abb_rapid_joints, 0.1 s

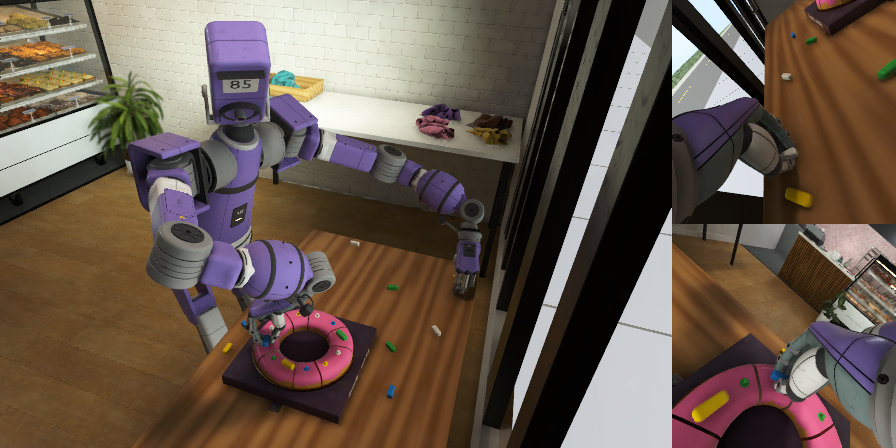R joints 115 38 -117 109 108 -97 -142, 341 -198 76, -2 -4 -100, -87 -49 3, 8, tips 14 35 123, 25 58 125, 8 59 125, -10 43 56. L joints 87 48 -77 47 120 -62 -78, 576 345 17, 0 0 -100, -48 88 0, 8, tips 15 -35 124, 24 -57 125, 6 -58 124, -10 -40 65. Torso joints 461. Base. Camera 924 -733 855, -51 69 -51, 79 61 3
T_ROB_R: MoveAbsJ [115.4,38.2,-116.6,108.6,108.0,-96.9,-141.6], vmax, fine, tool0;
T_ROB_R: g_MoveTo 7.9;
T_ROB_R: Set_thumb [14.2,35.5,123.3];
T_ROB_R: Set_index [24.7,57.7,125.4];
T_ROB_R: Set_middle [7.5,59.0,125.0];
T_ROB_R: Set_ring [-10.0,42.8,56.2];
T_ROB_L: MoveAbsJ [87.0,47.9,-76.9,46.5,119.7,-61.6,-78.4], vmax, fine, tool0;
T_ROB_L: g_MoveTo 7.8;
T_ROB_L: Set_thumb [15.2,-34.5,123.9];
T_ROB_L: Set_index [23.7,-56.7,124.9];
T_ROB_L: Set_middle [6.1,-58.1,124.4];
T_ROB_L: Set_ring [-10.0,-40.2,65.1];
Set_torso [460.7];
Set_base [0.0,0.0,0.0];

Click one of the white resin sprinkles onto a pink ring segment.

T_ROB_R: MoveAbsJ [115.4,38.8,-116.5,109.3,108.0,-96.9,-141.4], vmax, fine, tool0;
T_ROB_R: g_MoveTo 10.3;
T_ROB_R: Set_thumb [14.2,33.5,123.3];
T_ROB_R: Set_index [24.7,58.3,125.2];
T_ROB_R: Set_middle [7.5,60.0,125.0];
T_ROB_R: Set_ring [-9.9,41.9,56.0];
T_ROB_L: MoveAbsJ [87.2,48.2,-76.9,47.0,119.6,-61.6,-78.1], vmax, fine, tool0;
T_ROB_L: g_MoveTo 0.0;
T_ROB_L: Set_thumb [21.2,-77.5,98.9];
T_ROB_L: Set_index [18.7,-34.7,113.9];
T_ROB_L: Set_middle [5.1,-39.1,113.4];
T_ROB_L: Set_ring [-10.0,-39.9,62.6];
Set_base [0.1,0.0,0.0];
